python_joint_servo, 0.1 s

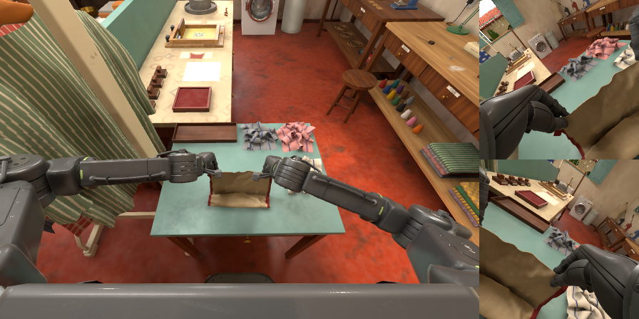R joints 34 40 -64 121 15 -78 77, 457 -89 946, 2 17 -99, 100 -7 1, 0, tips 12 34 106, 20 40 105, 6 41 107, -8 36 47, -18 35 43. L joints 65 45 -97 118 24 -62 90, 469 88 946, -1 -17 -99, -100 7 -1, 0, tips 13 -34 105, 22 -40 105, 5 -39 105, -8 -36 47, -18 -35 43. Torso joints 839. Base. Head 0 54. Camera 127 0 1499, 58 0 -82, 0 -100 0
right.servo_j([0.598, 0.692, -1.111, 2.107, 0.254, -1.357, 1.337])
right.gripper.move(0.000)
right.move_thumb(0.012, 0.034, 0.106)
right.move_index(0.020, 0.040, 0.105)
right.move_middle(0.006, 0.041, 0.107)
right.move_ring(-0.008, 0.036, 0.047)
right.move_little(-0.018, 0.035, 0.043)
left.servo_j([1.134, 0.782, -1.694, 2.054, 0.421, -1.077, 1.572])
left.gripper.move(0.000)
left.move_thumb(0.013, -0.034, 0.105)
left.move_index(0.022, -0.040, 0.105)
left.move_middle(0.005, -0.039, 0.105)
left.move_ring(-0.008, -0.036, 0.047)
left.move_little(-0.018, -0.035, 0.043)
torso.move(0.839)
base.move(0.000, 0.000, 0.000)
head.move(0.000, 0.950)

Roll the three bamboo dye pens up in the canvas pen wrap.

right.servo_j([0.537, 0.713, -1.138, 2.184, 0.115, -1.363, 1.390])
right.move_thumb(0.014, 0.051, 0.101)
right.move_index(0.018, 0.033, 0.102)
right.move_middle(0.004, 0.033, 0.103)
right.move_little(-0.018, 0.034, 0.044)
left.servo_j([1.074, 0.816, -1.700, 2.141, 0.260, -1.118, 1.643])
left.move_thumb(0.014, -0.048, 0.100)
left.move_index(0.018, -0.033, 0.102)
left.move_middle(0.004, -0.033, 0.102)
left.move_ring(-0.009, -0.036, 0.047)
left.move_little(-0.018, -0.034, 0.044)
head.move(0.002, 0.950)
